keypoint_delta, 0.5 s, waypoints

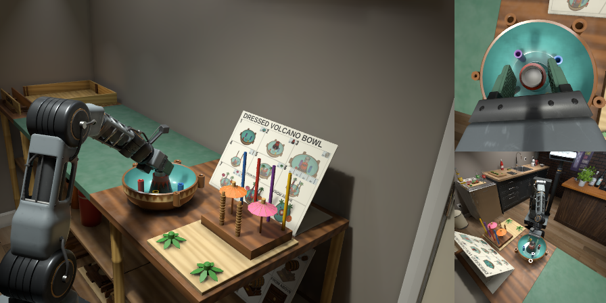R -188 544 1194, 39 67 63, 85 0 -53, 59. Base. Camera 668, 2 37 93, 100 -6 0

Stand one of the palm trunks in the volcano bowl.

R513456452529498485484499507 B500500500
